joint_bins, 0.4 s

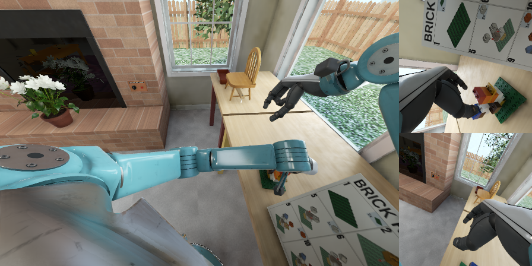R joints 82 5 -44 85 62 -87 34, 540 67 346, -22 31 -93, 82 57 0, 27, tips 15 18 125, 16 75 126, 6 43 74. L joints 55 0 -58 94 12 -79 -7, 547 -68 152, 46 25 -85, -48 88 0, 30, tips 15 -16 125, 15 -78 126, 7 -44 74. Torso joints 251. Base. Head 36 46. Camera 156 47 584, 56 41 -72, 59 -81 0

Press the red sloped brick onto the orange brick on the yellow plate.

128 128 128 128 128 128 128 70 128 128 128 128 128 128 128 128 128 130 137 135 175 136 87 131 126 128 133 128 128 124 128 128 128 128 128 128 128 128 128 128
